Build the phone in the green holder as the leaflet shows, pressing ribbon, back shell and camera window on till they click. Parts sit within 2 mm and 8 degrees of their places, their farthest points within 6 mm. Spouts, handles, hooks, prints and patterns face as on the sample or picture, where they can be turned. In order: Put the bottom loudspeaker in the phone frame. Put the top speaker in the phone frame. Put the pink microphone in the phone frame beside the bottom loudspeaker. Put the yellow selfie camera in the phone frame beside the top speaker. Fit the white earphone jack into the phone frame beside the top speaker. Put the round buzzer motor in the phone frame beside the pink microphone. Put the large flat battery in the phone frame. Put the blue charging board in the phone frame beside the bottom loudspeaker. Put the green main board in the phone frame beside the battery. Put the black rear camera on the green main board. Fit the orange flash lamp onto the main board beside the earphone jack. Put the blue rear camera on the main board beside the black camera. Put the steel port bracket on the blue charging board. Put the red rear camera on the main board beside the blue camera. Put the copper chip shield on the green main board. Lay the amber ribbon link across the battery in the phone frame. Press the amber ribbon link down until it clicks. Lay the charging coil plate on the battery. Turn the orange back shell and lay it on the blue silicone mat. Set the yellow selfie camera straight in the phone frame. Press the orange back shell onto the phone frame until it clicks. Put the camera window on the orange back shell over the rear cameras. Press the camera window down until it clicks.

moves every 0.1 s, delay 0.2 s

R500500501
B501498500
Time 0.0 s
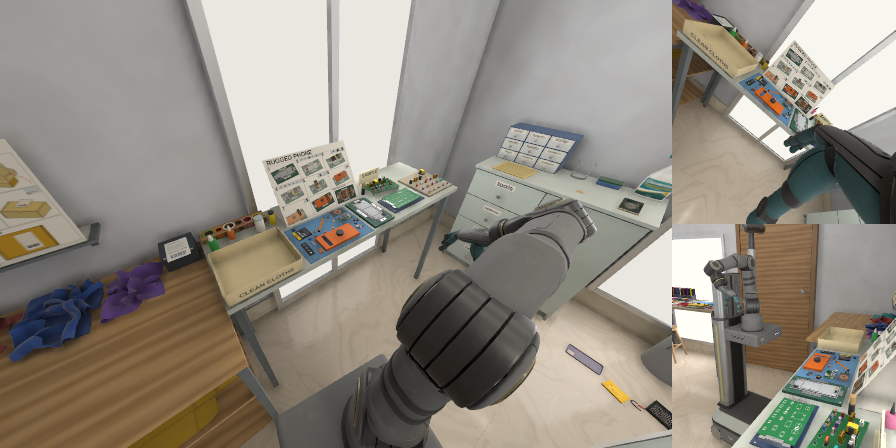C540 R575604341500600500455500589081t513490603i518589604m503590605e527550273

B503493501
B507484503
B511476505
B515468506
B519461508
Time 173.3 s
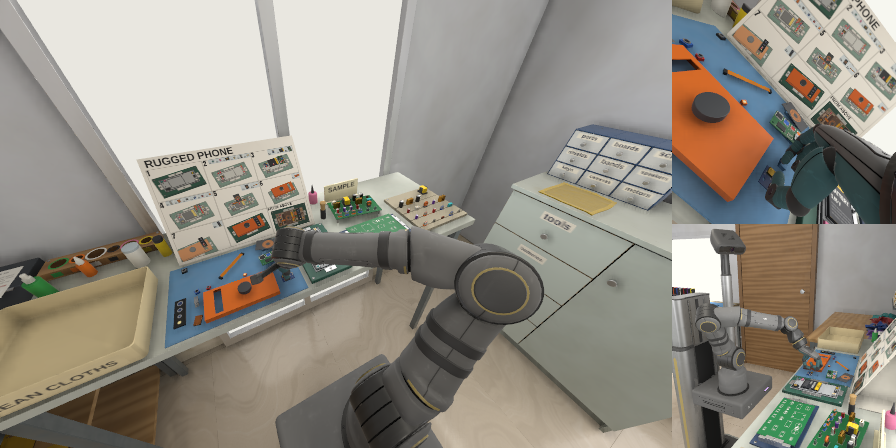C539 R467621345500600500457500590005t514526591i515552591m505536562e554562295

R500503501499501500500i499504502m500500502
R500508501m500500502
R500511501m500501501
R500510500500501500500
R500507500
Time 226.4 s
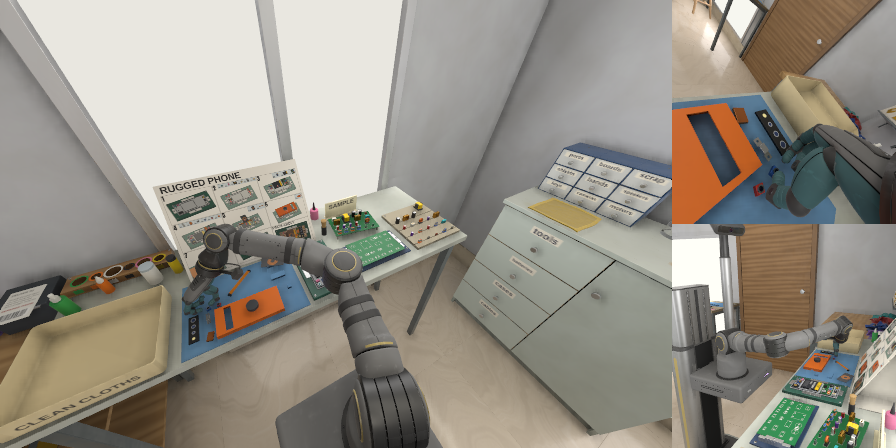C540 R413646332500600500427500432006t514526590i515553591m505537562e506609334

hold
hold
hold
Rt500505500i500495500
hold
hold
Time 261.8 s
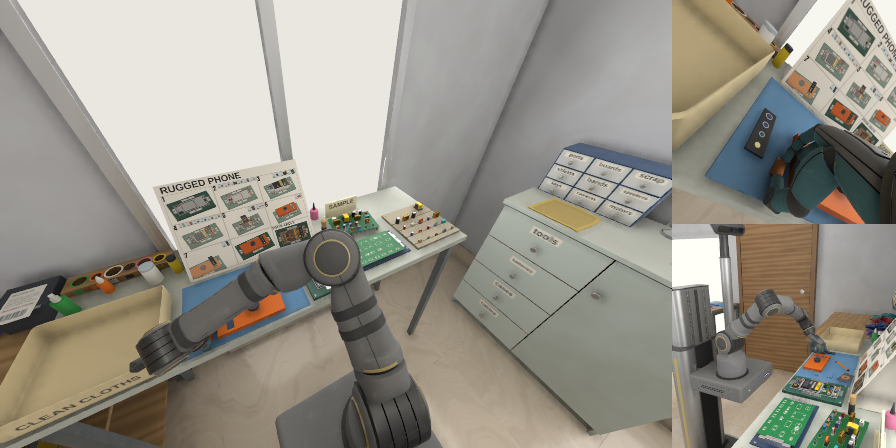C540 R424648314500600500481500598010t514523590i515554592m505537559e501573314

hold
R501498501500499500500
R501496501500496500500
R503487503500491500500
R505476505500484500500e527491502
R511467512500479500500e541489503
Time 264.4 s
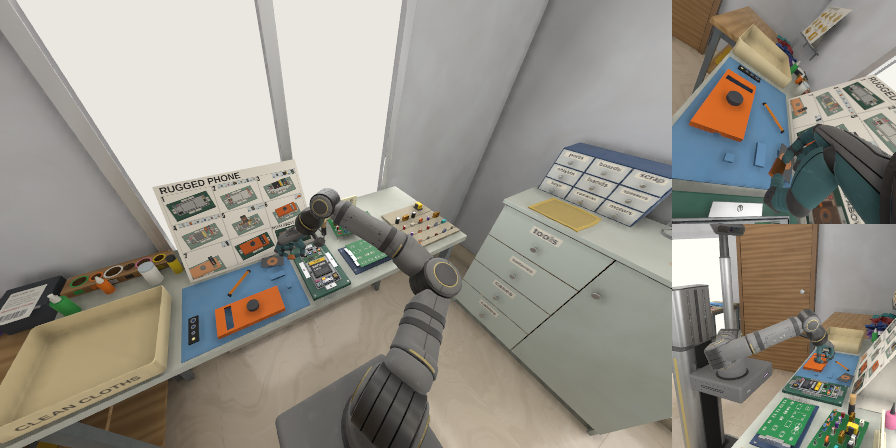C540 R471629366500600499400500498010t514523591i515554592m505537557e557610328

R523532525501474500500e485519510
R516531517501475500500e483518511
R509524510500478500500
R504515505500484500500
R501508502500491499500
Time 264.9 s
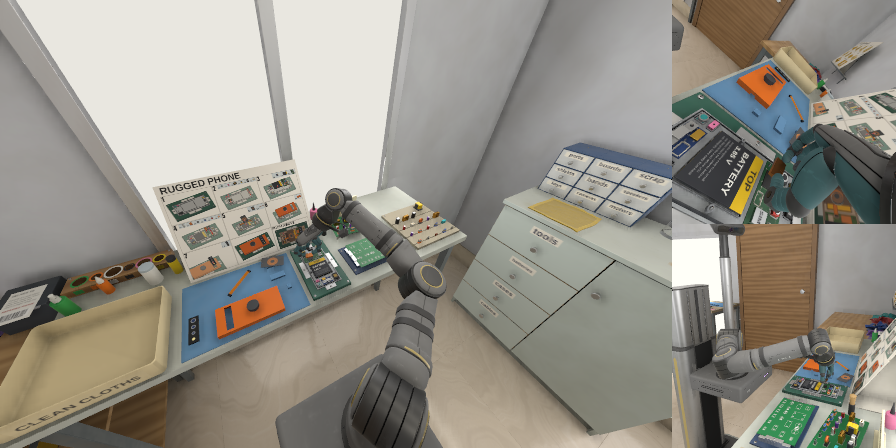C540 R480641376499600500407499464010t514523591i515554592m505537557e552617331

hold
hold
hold
hold
hold
hold
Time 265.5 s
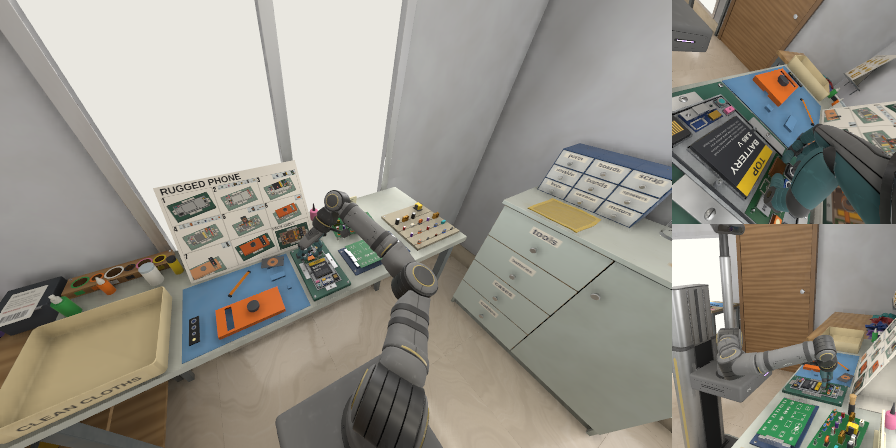C539 R481643378500600500410500457010t514523591i515554592m505537557e551618334

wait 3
R499501501501499500500
R499502501
R499503501
R500503500
R500503500t499501499i501496498
hold
hold
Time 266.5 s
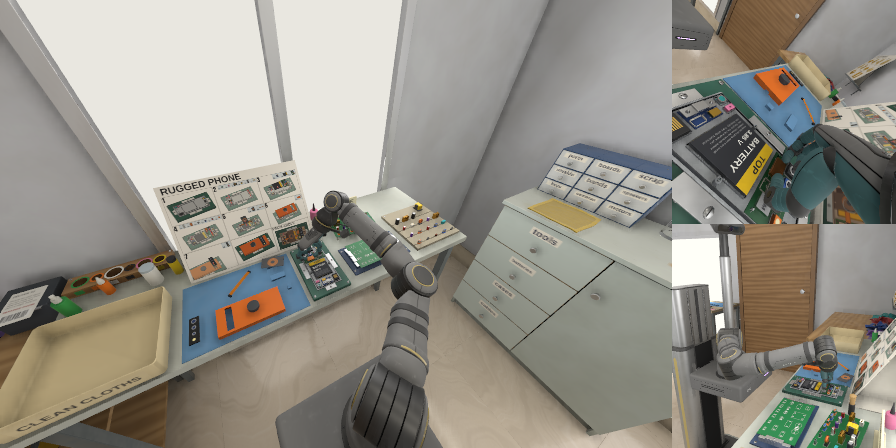C539 R481644378500600501410500456010t514523591i515554592m505537557e551618334

hold
hold
hold
Rt500501500i500497499
Ri500499500
R500500500t500499500i500501500
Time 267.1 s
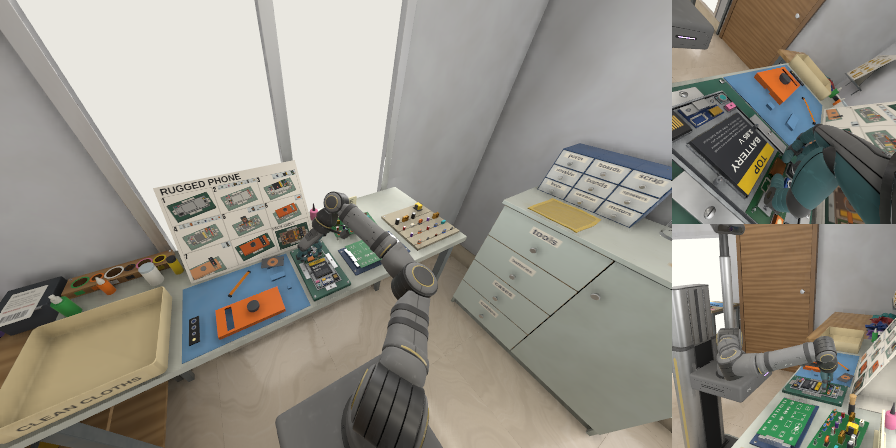C539 R481644378500600501410500456010t514523591i515554592m505537557e551618334

Rt500498500i500502500
Rt500497500i500503500
Rt500499500i500503500m500500502
Rm500500503
Rm500500504
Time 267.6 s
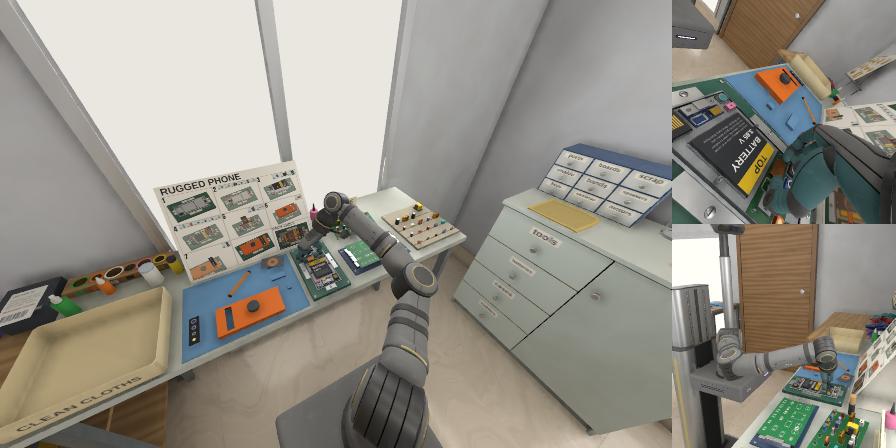C539 R481644378500600501410500456013t514521591i515556592m505537558e551618334

hold
Ri499500500m500500502
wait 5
R500500499
hold
hold
hold
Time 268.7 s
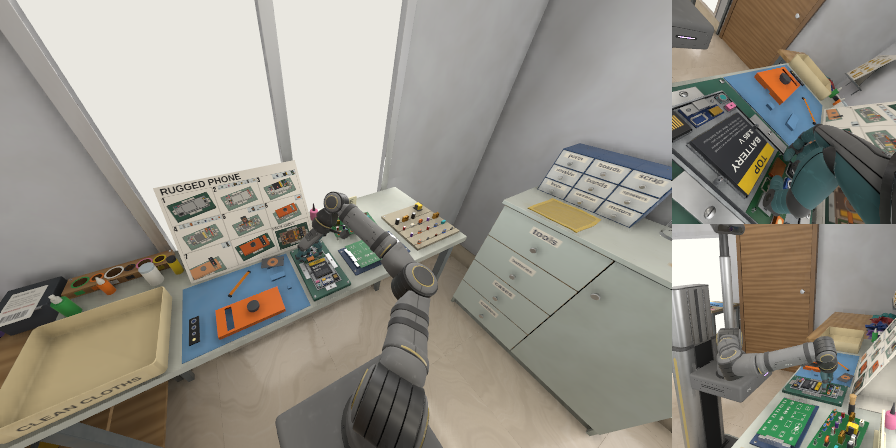C539 R481644378500600501410500456013t514521591i514558592m505536562e551618334

hold
R500496500
R499493500
R493491498500503500500
R485491494500506500500
R472493488500512500500
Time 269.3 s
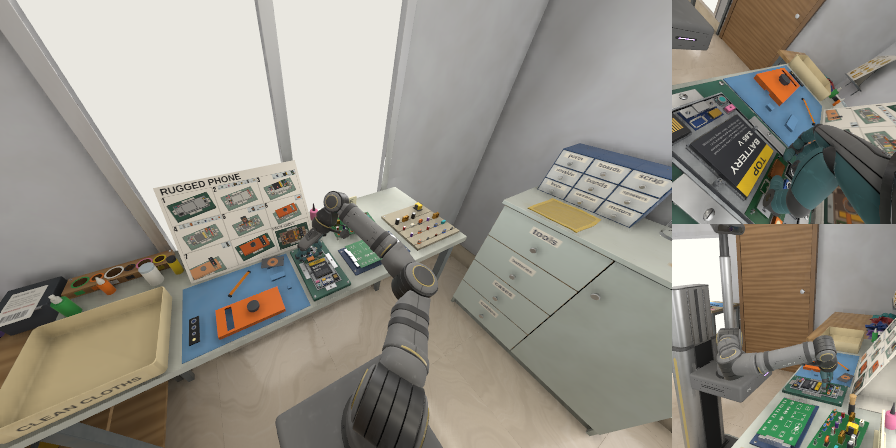C539 R481643378500600501410500456013t514521591i514558592m505536562e551618334

R459495482500518500500e499499501
R446496476500522500500
R436497472500524501500
R431499470500524501500
R429500469500524501500e477485507
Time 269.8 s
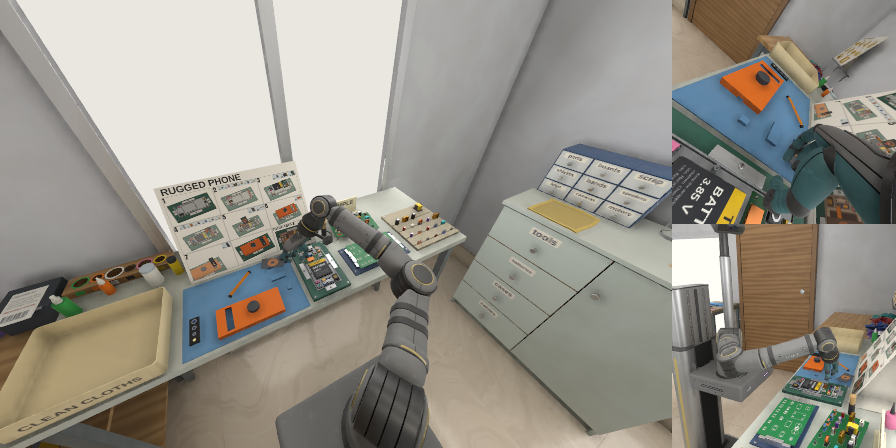C539 R465641371501600501402501478013t514521591i514558592m505536562e549616334

R429502469500524501500e469481508
R430503470500524501500e465480507
R438505473500525501500e465478505
R449506478500524501500
R464507484500522501500
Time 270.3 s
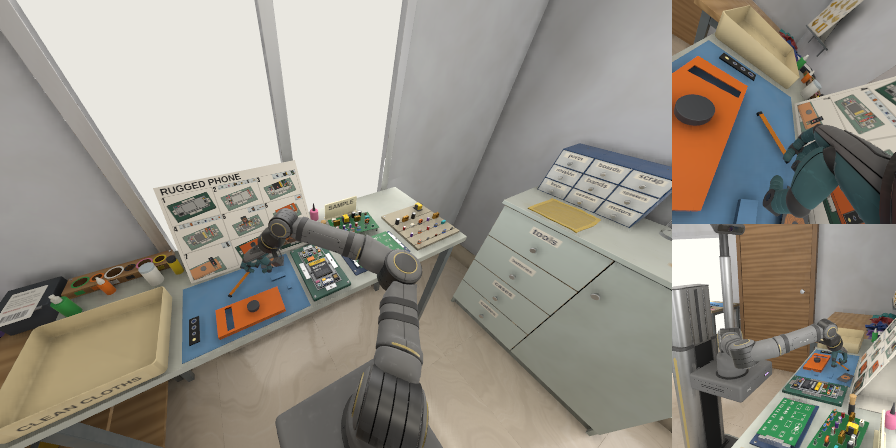C539 R438642359501600500401501510013t514521591i514558592m505536562e538608337

R478506490500518501500
R489504495500512501500
hold
R499501500
hold
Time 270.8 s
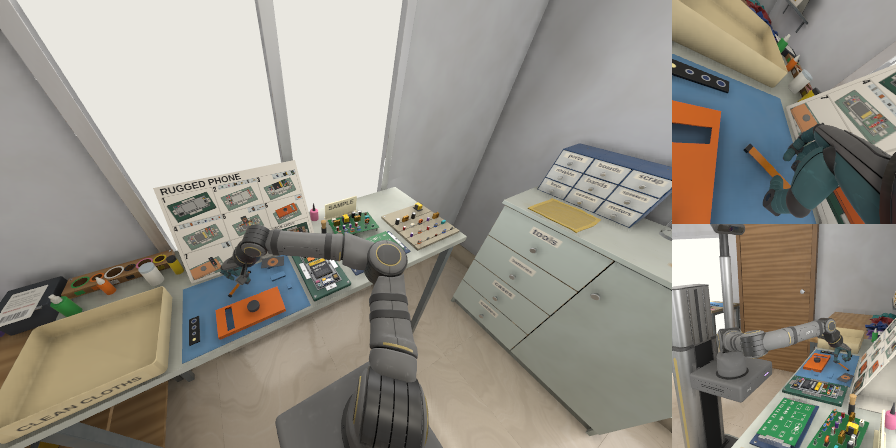C539 R429644355500600500405500532013t514521591i514558592m505536562e532603337

hold
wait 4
R500501501t501505500i501495500
R501502501500501500500
R501503501
R501504500i500498500
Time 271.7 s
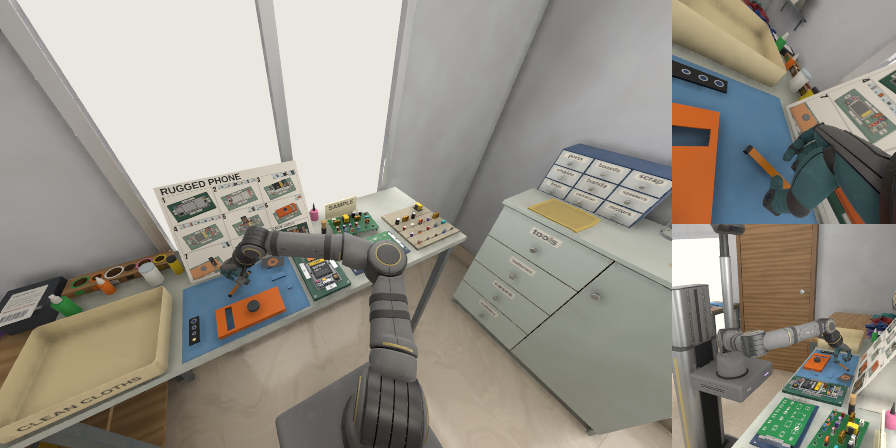C539 R428644355500600500406500533012t514522591i514557592m505536562e531603337

R500505500t500499500
R500506500t499499499i500497499m500500499
R500506500i500499500m500500501
R500506500t500500499i500498499m500501500
Rt500502499i500498499m500500499
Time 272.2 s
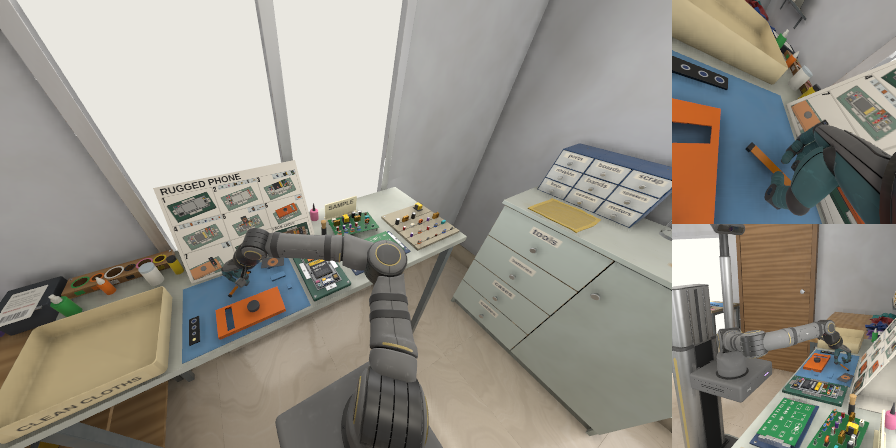C539 R428646355500600500406500534007t515525591i515552592m505536562e532603337

Rt501500500i500500499m500501500
Rt500501501i500501501m500500501
Rt500501501m500500501
Ri500501501
hold
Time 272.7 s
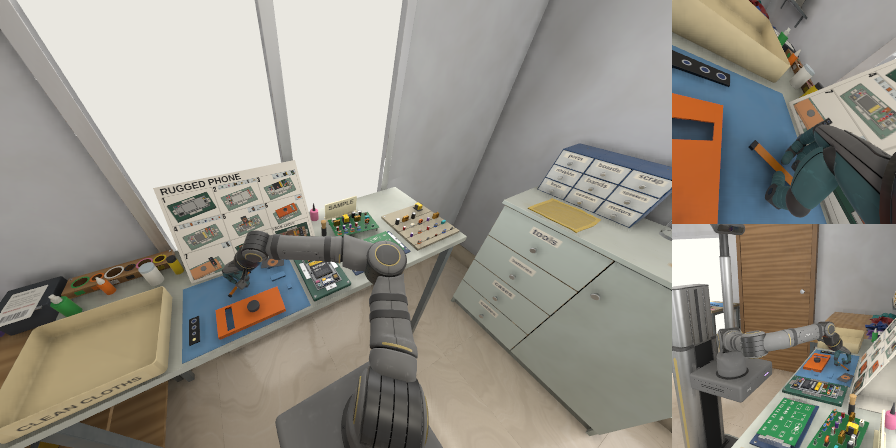C539 R428648355500600500406500534005t515526591i515552592m505537562e532603337

Rt500505500i500495500
hold
Ri500495500
Rt500498500i500497500
Rt500500499i500498498m500500499
Rm500500498
Rt501503499i501498499m500500497
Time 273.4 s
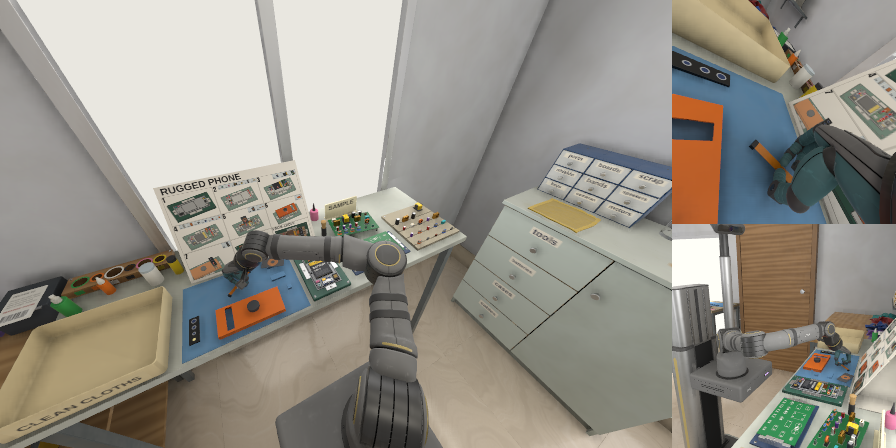C539 R428648355500600500406500534000t514530591i515548593m505537562e532603337

hold
Ri500498500m500500497
hold
Rt500502499
hold
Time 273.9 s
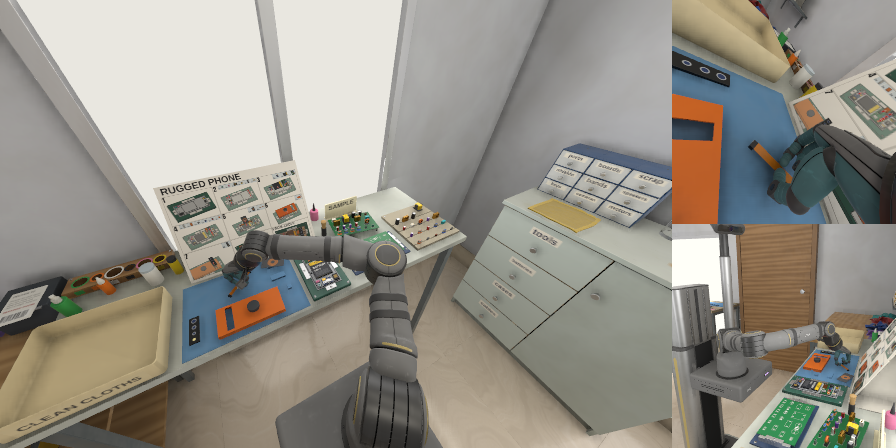C539 R428648355500600500406500534000t515529590i516547592m505537558e532603337

R501500501
R502498501500498500500
R504494501500496500500
R513488503500491500500
R524483505500486500500e520510499
R540482508500483500500
R552483511500482500500
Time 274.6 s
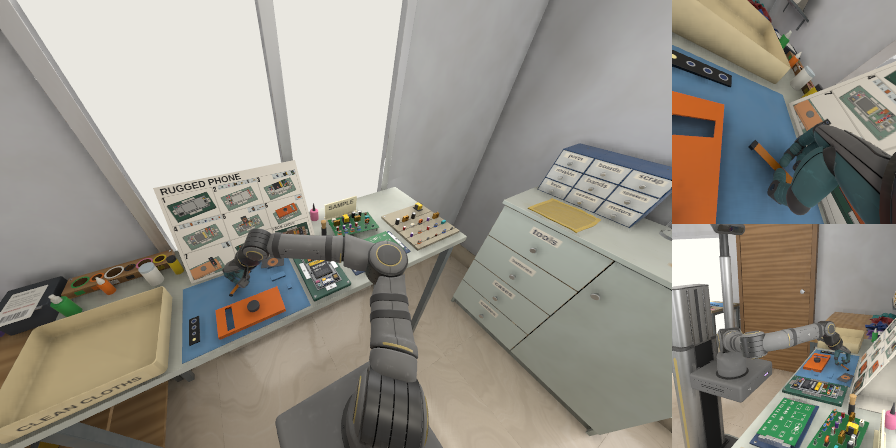C540 R423646359500600500405500531000t515529590i515547592m506537558e526603341

R560487513500481500500
R563489513500481500500e544520488
R565493513500481500500e540522487
R565495513500481500500e536521486
R565497513500481500500e531520486
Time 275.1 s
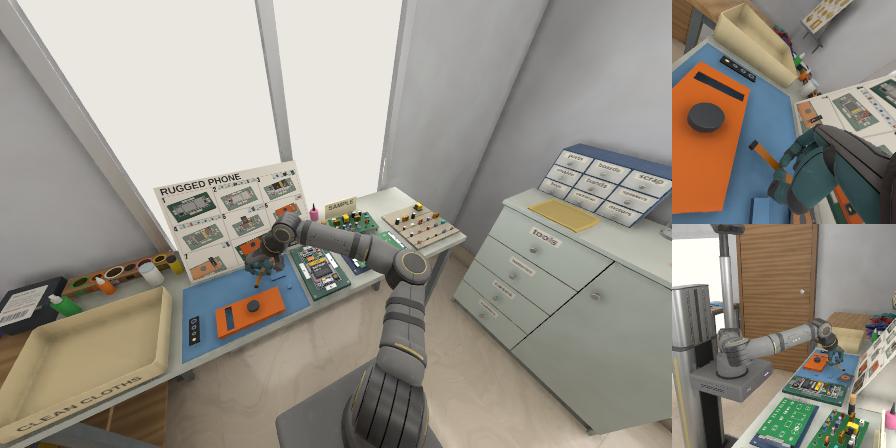C539 R448640359500600500400500507000t515529590i515547592m506537558e547609335

R565499513499481500500
R565501513499481499500
R564503513499481499500
R558505512500481499500e515509490
R550507510500481499500e510509493
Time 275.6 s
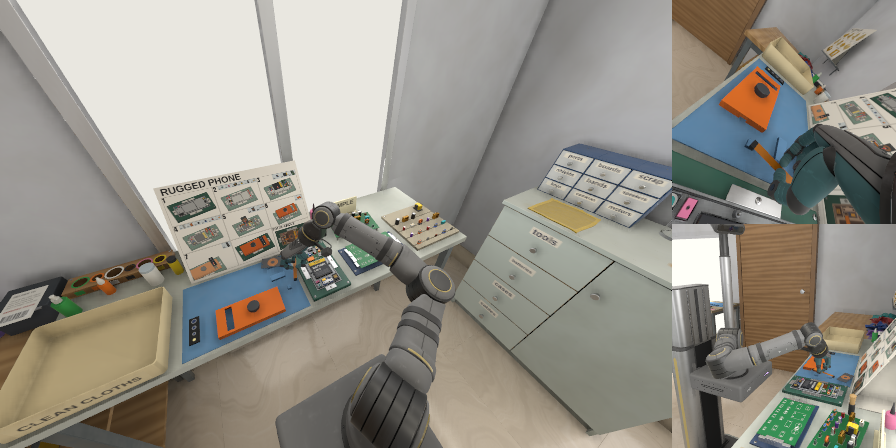C539 R473639364499600500402499482000t515530590i515547592m506537558e560617329

R535507507500484499500e503509497
R522507504500486499500
hold
R504504501
hold
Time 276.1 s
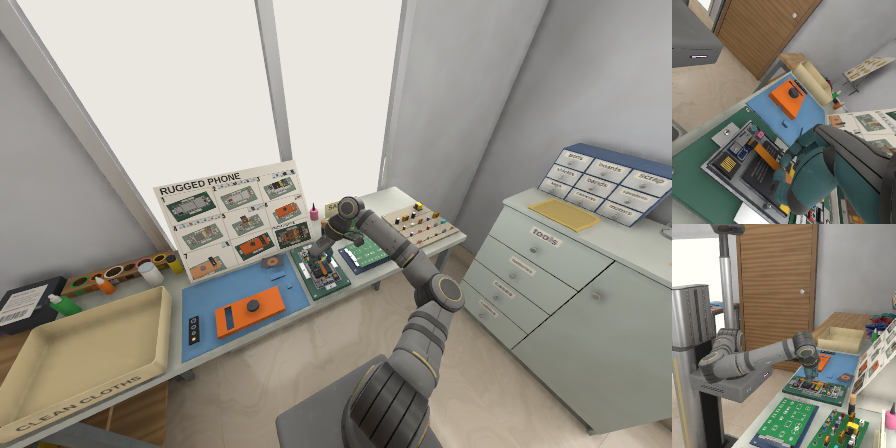C540 R491642366499600501409500458000t515530590i515547592m506537558e562621325

hold
hold
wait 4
R500502500499499500500
R500504500
R500505500499498500500
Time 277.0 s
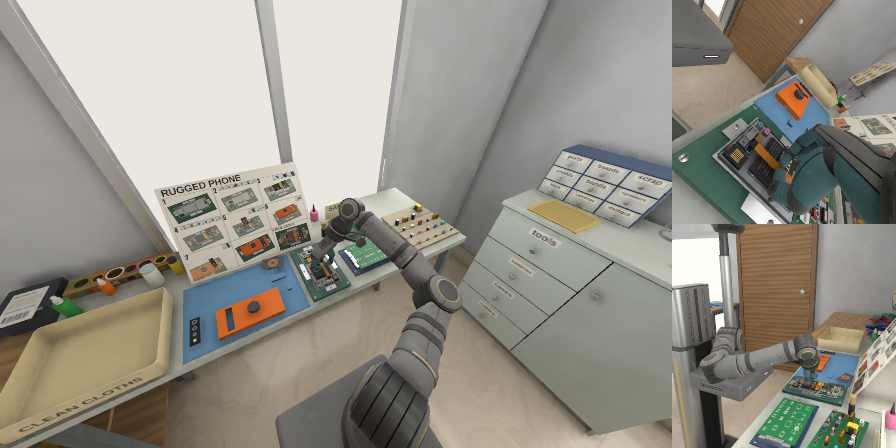C539 R492643368500600501410500456000t515530590i515547592m506537558e563621327

R500504500
R500503500
hold
hold
hold
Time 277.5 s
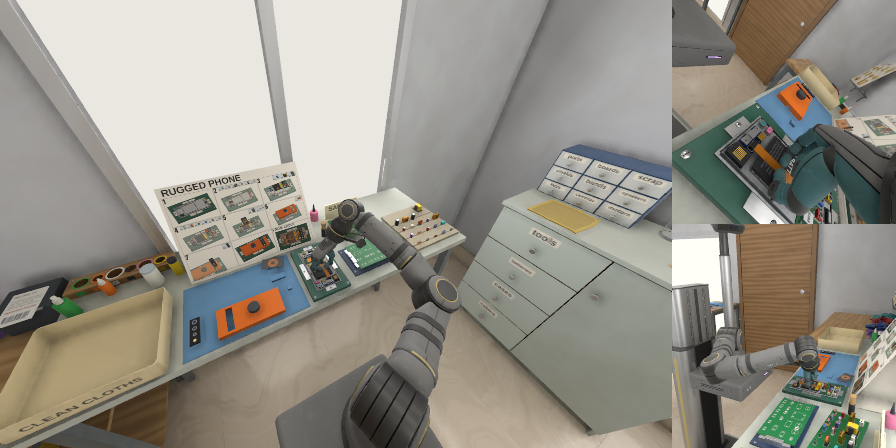C539 R492645368500600500411500454000t514529590i515547592m506537558e563622327

R500500500
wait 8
Rt500501500i500499500
Rt501500500i500499500
Rt500499500i500501500
Rt500498500i500502500
Rt500497500i500503500
Rt500497500i499503500
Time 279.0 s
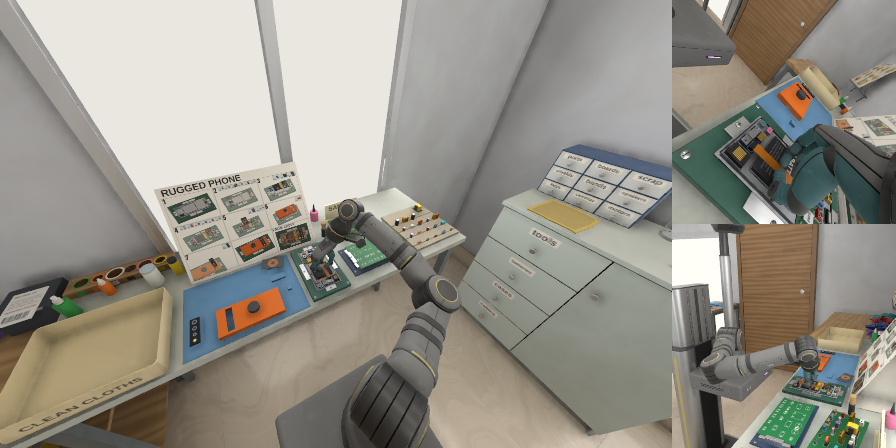C539 R492645368500600500411500454001t514529590i515547592m506537558e563622327

Rt500499500i499503500
Ri499503500
hold
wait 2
Rt500505500i500496500m500500505
hold
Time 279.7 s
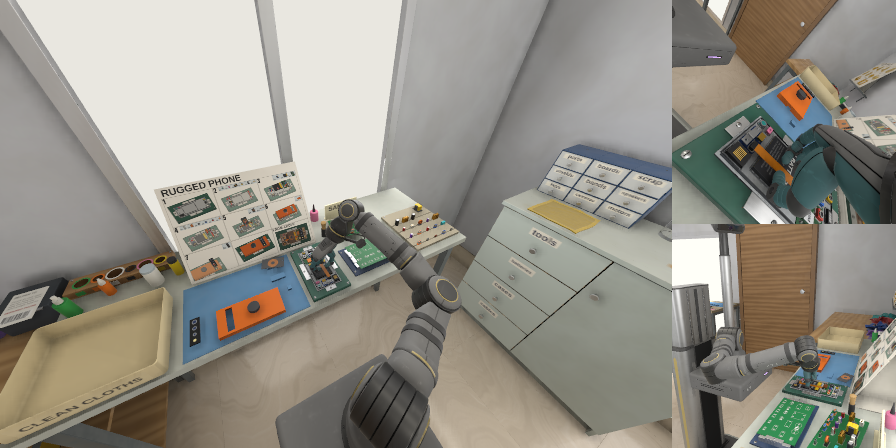C539 R492645368500600500411500454005t514527590i515552592m505537558e563622327

Rt500505500i500495500
Rt501499500i501495500
Ri500499500
Rt501501499i501498499m500500498
Ri500500499m500500497
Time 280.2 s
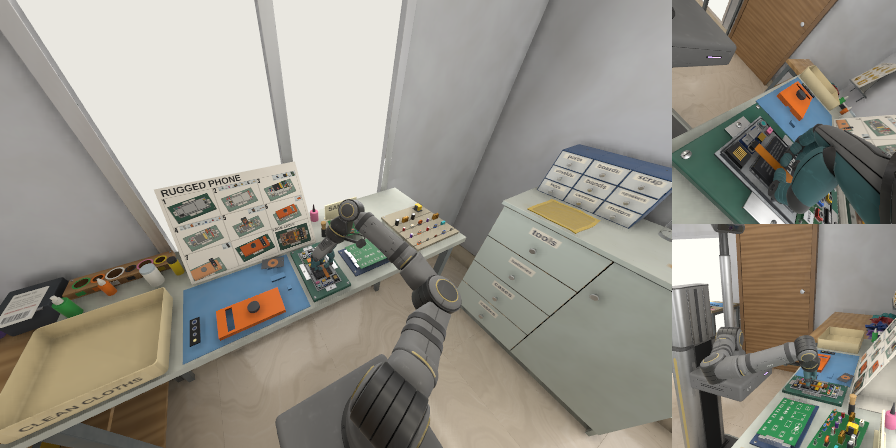C539 R492645368500600500411500454000t514529591i515547592m506537562e563622327

Rt500503499i500498499
Rm500500497
hold
hold
R500499501m500500499
R500498501
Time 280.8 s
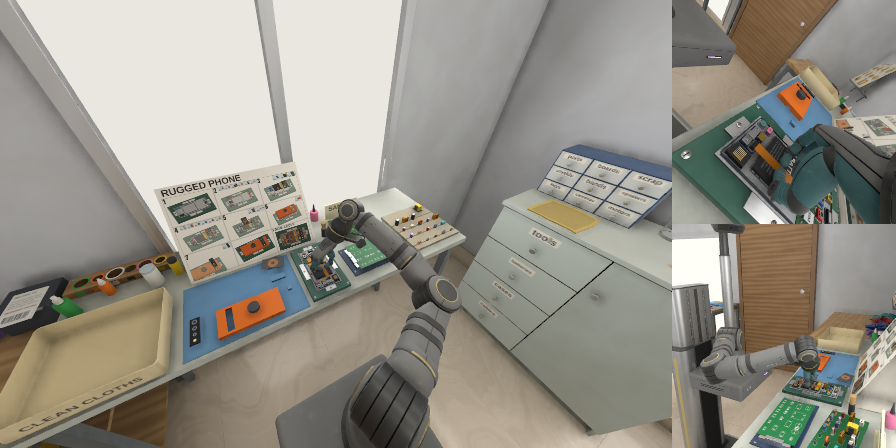C539 R492645368500600500411500454000t515529590i515547592m506537558e563622327

R500496501
R500495500
R500497500500502500500
R500499500501504500500
hold
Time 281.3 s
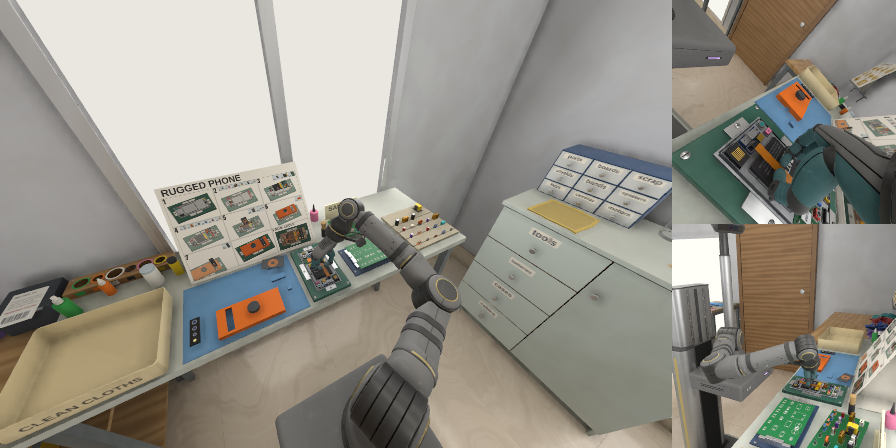C539 R492644368500600500411500454000t515530590i515547592m506537558e563621327

hold
R500500500
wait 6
R500502500499499500500
R499503500499497500500
R499504500
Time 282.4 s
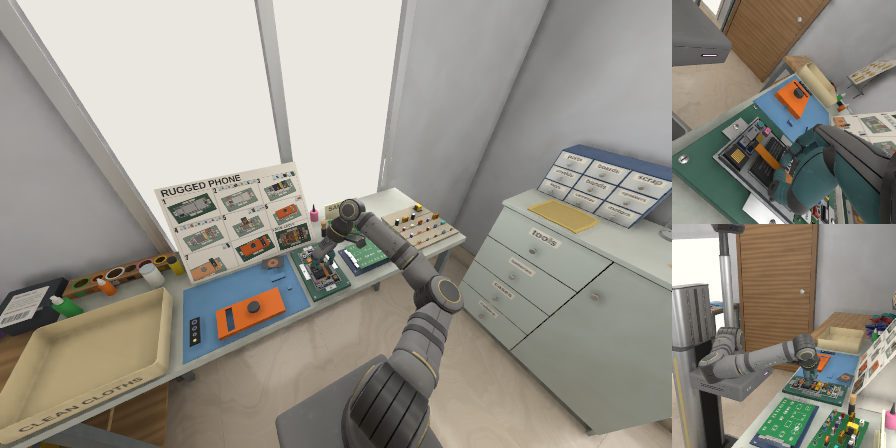C539 R492644368500600501410500457000t515530590i515547592m506537558e564621326

R499504500
hold
hold
R500502500
hold
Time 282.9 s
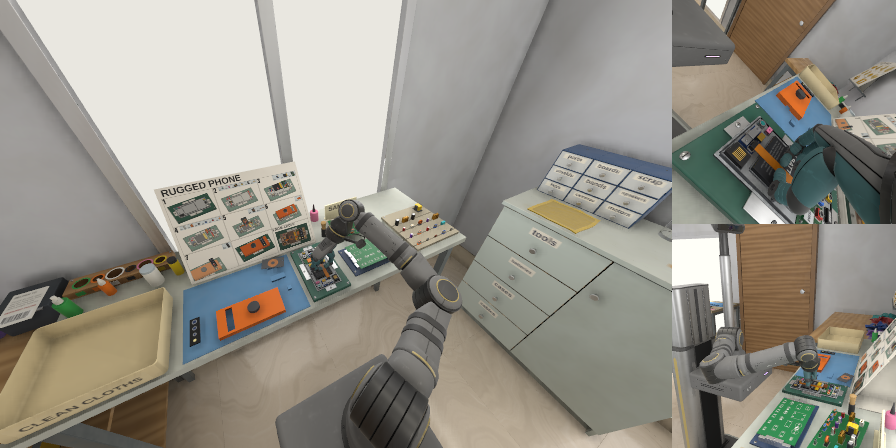C539 R492645368500600500411500455000t514530590i515547592m506537558e563622327

hold
R500500500
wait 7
Rt500502499i500499499
Rt500501500i500499500
Rt500499500i500501500
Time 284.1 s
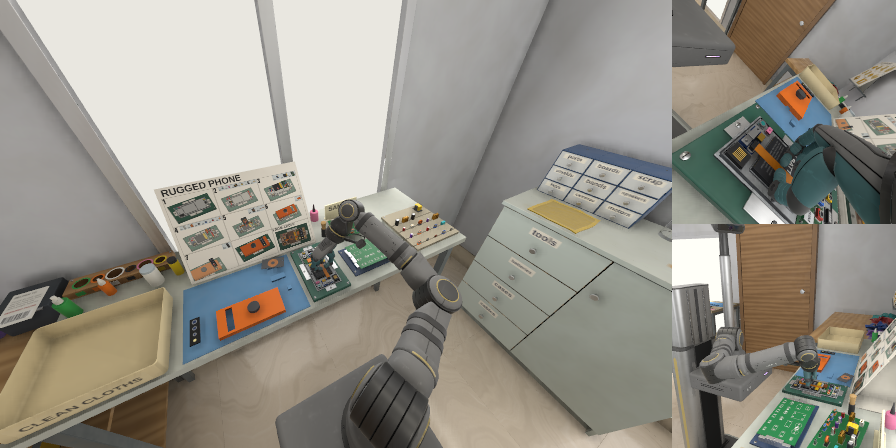C539 R492645368500600500411500455000t514530590i515547592m506537558e563622327

Rt500498500i500502500
Rt500497500i500503500
Rt500497500
Rt500499500i499503500
hold
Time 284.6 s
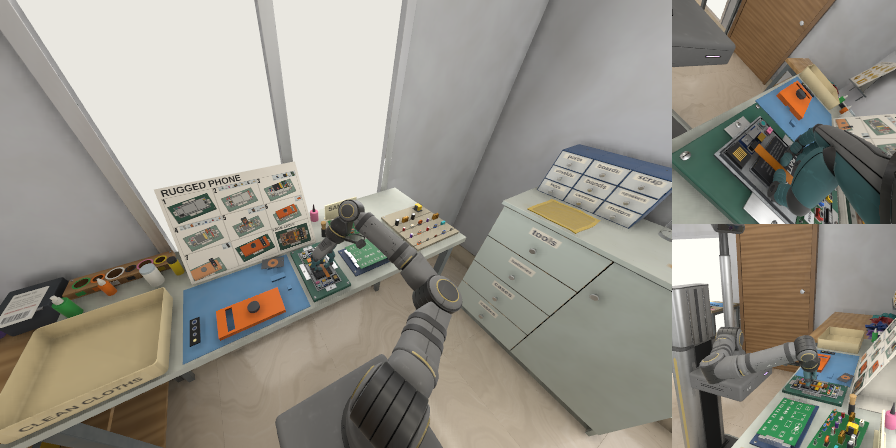C539 R492645368500600500411500455002t514528590i516549591m506537558e563622327

Ri499502500
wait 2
R500498500
R500497500
Ri500501500m500500501
Rm500500503
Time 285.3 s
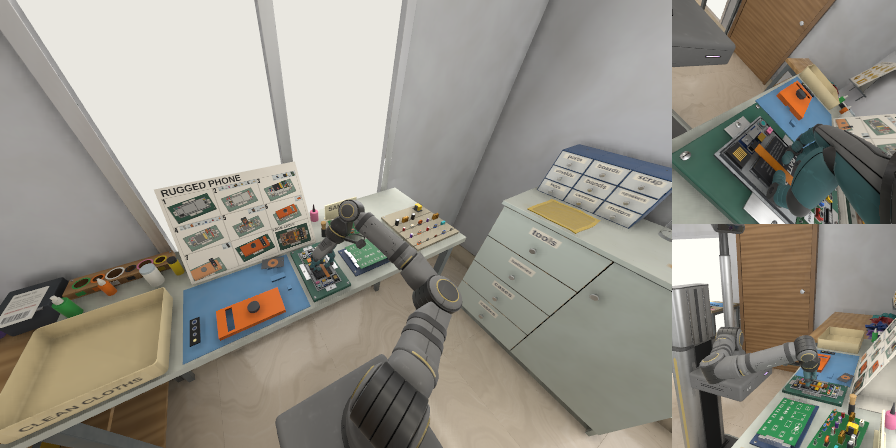C539 R492645368500600500411500455005t514527590i515552591m506537558e563622327

Rm500500504
hold
hold
R499499502500506500500t500504500i500495500m500500501
R498498504500511500500
